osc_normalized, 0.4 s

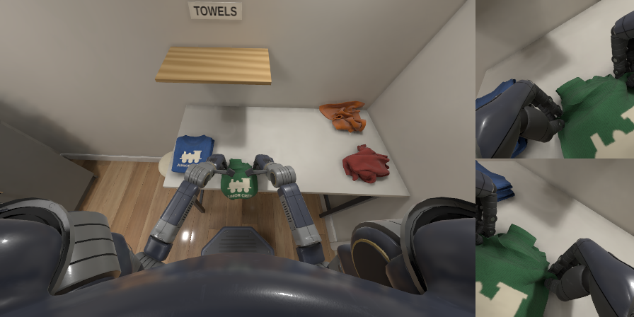R 429 -83 17, 4 22 -98, 100 5 5, 1, tips 17 35 124, 19 53 126, 3 50 125, -13 47 121, -28 49 109. L 431 63 18, 4 -21 -98, -99 9 -6, 0, tips 17 -36 124, 23 -50 126, 4 -51 125, -12 -47 122, -27 -49 109. Base. Head 0 60. Camera 97 0 696, 50 0 -87, 0 -100 0

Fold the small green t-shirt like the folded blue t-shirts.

[-0.004, -0.004, 0.047, 0.004, -0.014, 0.000, 1.00, 0.000, 0.000, 0.000, 0.000, 0.000, 0.000, 0.000, 0.000, 0.000, 0.000, 0.000, 0.000, 0.000, 0.000, 0.000, -0.004, 0.002, 0.051, -0.004, -0.013, 0.004, 1.00, 0.000, 0.000, 0.000, 0.000, 0.000, 0.000, 0.003, 0.007, 0.000, 0.000, 0.000, 0.000, 0.000, 0.000, 0.000, 0.000, 0.000, 0.000, 0.000, 0.000]
